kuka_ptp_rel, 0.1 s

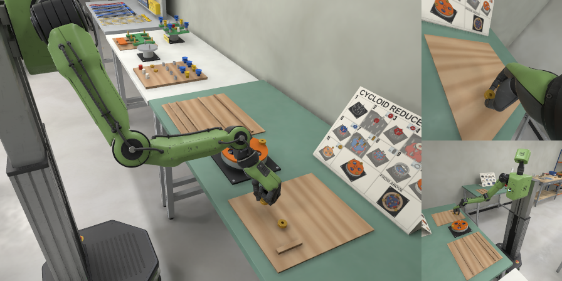R joints 12 32 78 -69 55, 509 -476 887, -1 -2 -100, 55 -84 1, 11, tips 15 29 124, 16 65 125, 6 43 67, -10 41 59. Torso joints 831. Base. Camera 49 -1018 1570, 37 74 -56, 90 -44 2

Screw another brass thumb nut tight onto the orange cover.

PTP_REL {A1 -0.40, A2 -0.72, A3 4.17, A4 -2.55, A5 -2.56}
GRIP(0.0)
